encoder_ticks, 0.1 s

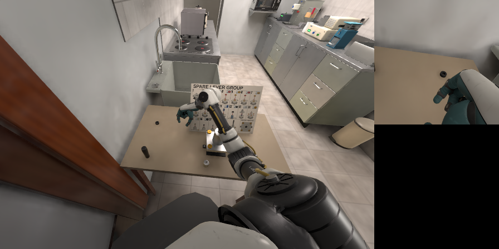R joints 26 30 100 64 -91 -10, 510 -262 133, -15 30 -94, 85 53 4, 20, tips 15 22 124, 16 71 125, 6 44 74, -10 40 66, -21 39 60. Torso joints 320. Base. Head -29 46. Camera 88 -43 657, 57 -33 -75, -48 -88 2
2348,2390,3191,2775,1018,1930,20,15,22,124,16,71,125,6,44,74,-10,40,66,-21,39,60,320,0,0,2048,1723,2569

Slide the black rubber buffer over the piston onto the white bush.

2382,2272,3129,2602,1055,1979,20,16,23,124,16,70,125,6,44,74,-10,40,66,-21,40,60,320,0,0,2048,1723,2569
